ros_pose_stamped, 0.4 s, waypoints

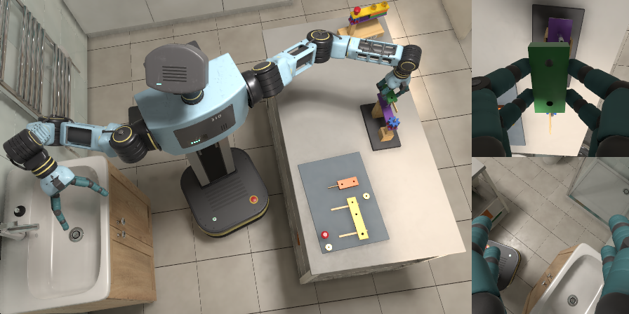R 219 -406 1357, 66 16 -73, 34 -93 10, 112, tips 19 -66 131, 19 66 131, -19 66 131, -19 -66 131. L 185 714 1005, 0 -2 -100, 24 97 -2, 29, tips 18 21 130, 19 -24 131, -19 -23 131, -19 22 131. Base. Camera 668 -76 2379, -35 10 -93, 44 90 -7
right_pose: {position: {x: 0.2186, y: -0.4058, z: 1.3568}, orientation: {x: -0.913, y: -0.180, z: -0.366, w: 0.016}}
right_gripper: {position: 0.1117}
right_thumb: {thumb_x: 0.0186, thumb_y: -0.0658, thumb_z: 0.1312}
right_index: {index_x: 0.0186, index_y: 0.0657, index_z: 0.1312}
right_middle: {middle_x: -0.0186, middle_y: 0.0657, middle_z: 0.1312}
right_ring: {ring_x: -0.0186, ring_y: -0.0657, ring_z: 0.1312}
left_pose: {position: {x: 0.1849, y: 0.7137, z: 1.0055}, orientation: {x: 0.122, y: 0.993, z: -0.010, w: 0.001}}
left_gripper: {position: 0.0293}
left_thumb: {thumb_x: 0.0185, thumb_y: 0.0215, thumb_z: 0.1305}
left_index: {index_x: 0.0186, index_y: -0.0240, index_z: 0.1310}
left_middle: {middle_x: -0.0186, middle_y: -0.0234, middle_z: 0.1311}
left_ring: {ring_x: -0.0186, ring_y: 0.0222, ring_z: 0.1308}
base: {forward: 0.0000, left: 0.0000, turn_left: 0.000}

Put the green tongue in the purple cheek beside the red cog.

right_pose: {position: {x: 0.2188, y: -0.4056, z: 1.3568}, orientation: {x: -0.913, y: -0.180, z: -0.366, w: 0.016}}
left_pose: {position: {x: 0.1787, y: 0.7261, z: 0.9897}, orientation: {x: 0.152, y: 0.988, z: -0.001, w: -0.002}}
left_gripper: {position: 0.0146}
left_thumb: {thumb_x: 0.0185, thumb_y: -0.0016, thumb_z: 0.1209}
left_index: {index_x: 0.0186, index_y: 0.0122, index_z: 0.1133}
left_middle: {middle_x: -0.0186, middle_y: 0.0119, middle_z: 0.1134}
left_ring: {ring_x: -0.0186, ring_y: -0.0118, ring_z: 0.1142}
